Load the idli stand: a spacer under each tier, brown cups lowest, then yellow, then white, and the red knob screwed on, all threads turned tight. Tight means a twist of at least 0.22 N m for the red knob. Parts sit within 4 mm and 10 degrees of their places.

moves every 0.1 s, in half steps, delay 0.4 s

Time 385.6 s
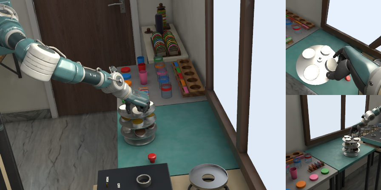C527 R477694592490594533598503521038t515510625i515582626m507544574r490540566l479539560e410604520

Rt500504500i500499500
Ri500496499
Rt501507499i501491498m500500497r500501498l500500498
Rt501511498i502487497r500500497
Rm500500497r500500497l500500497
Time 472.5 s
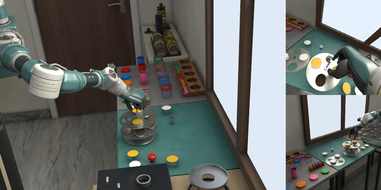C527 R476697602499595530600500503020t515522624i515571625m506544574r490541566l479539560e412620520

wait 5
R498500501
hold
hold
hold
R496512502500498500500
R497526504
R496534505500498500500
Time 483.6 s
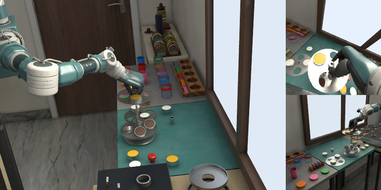C527 R477678604499595531600500503008t516530624i515561625m506545563r490543557l478541551e410617519

R573496480
R573496480
R573496480
R571496481
R571496481
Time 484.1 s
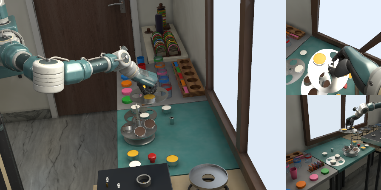C527 R492678600499595531600500504008t516530624i515561625m506545563r490543557l478541551e414616522

R568498480
R559506483
R549518486
R534534491e528496533
R522544495
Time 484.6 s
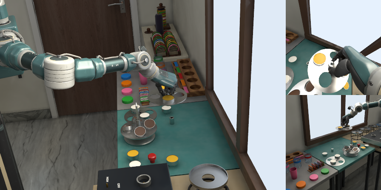C527 R511678595499595531600500504008t516530624i515561625m506545563r490543557l478541551e422617529

R510558497
R502570499
R497576499
R496574502
R496576502e510534524
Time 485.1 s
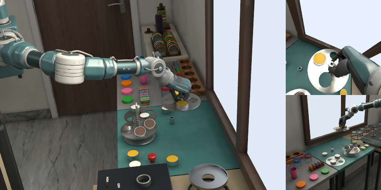C527 R523685591499595531600500504008t516530624i515561625m506545563r490543557l478541551e428617537

R496576502e512536527
R496574502e510538528
R495572503
R496566502
R496558500
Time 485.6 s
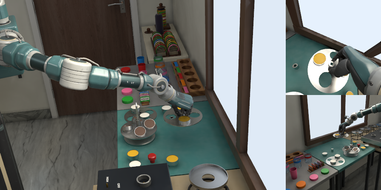C527 R524704591499595531600500504008t516530624i515561625m506545563r490543557l478541551e431625541

R496542502
R495528503
R495512503
hold
R496496502
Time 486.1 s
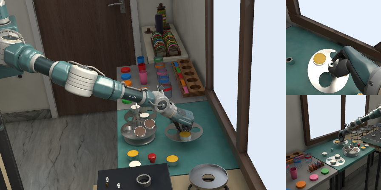C527 R524722591499595531600500504008t516530624i515561625m506545563r490543557l478541551e433635548

hold
hold
hold
hold
hold
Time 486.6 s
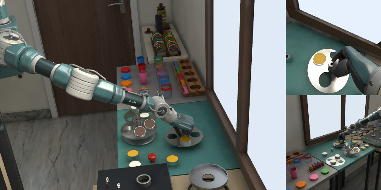C527 R524726591499595531600500503008t516530624i515561625m506545563r490543557l478541551e433639550

hold
R493494504
Rt501516495
R492494502
hold
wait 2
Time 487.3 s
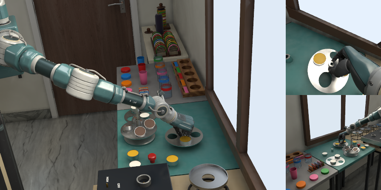C527 R524726591499595531600500504008t516530624i515561625m506545563r490543557l478541551e433639550

R495496503499500498500
R495502503
R495506503498500496500
R495508503
R495506503
R495506503
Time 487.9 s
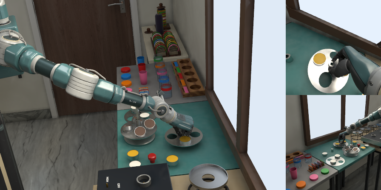C527 R523727591499595531600500504008t516530624i515561625m506545563r490543557l478541551e433638549

R495504503
R495502503
R494502501
R494502501
R495502503
